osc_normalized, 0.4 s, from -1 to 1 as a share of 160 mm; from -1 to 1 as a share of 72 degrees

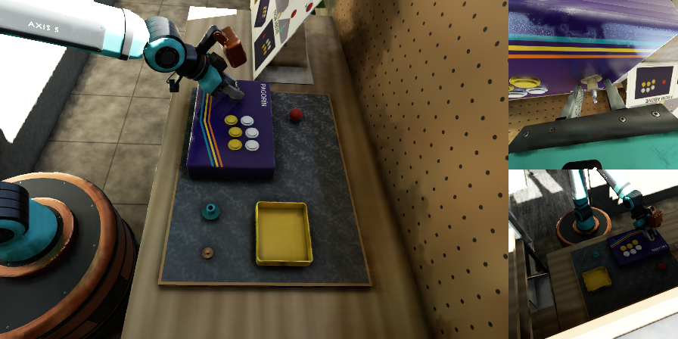R 739 28 85, 72 3 -69, -4 100 0, 40. Camera 539 -540 600, 25 50 -83, 93 -35 8

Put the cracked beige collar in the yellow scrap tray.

[-0.001, 0.000, -0.003, 0.000, 0.000, 0.000, 0.84]
